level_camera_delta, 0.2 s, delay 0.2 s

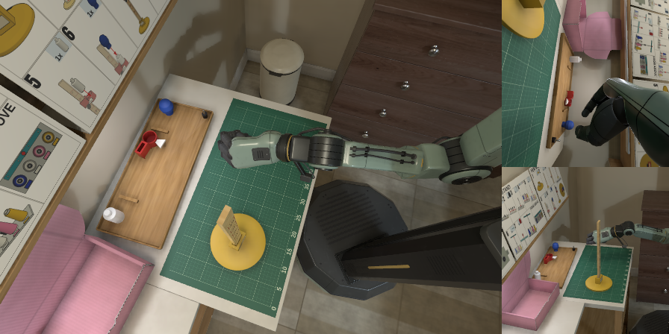R -60 669 329, -47 56 68, -87 -18 -46, 11, tips 20 34 148, 21 76 150, 8 53 89, -14 48 79. Base. Camera 810, -1 94 35, 100 1 0

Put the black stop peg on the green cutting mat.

R438545564501525488501t500500500i499502500m500500501r500500501 B500500500
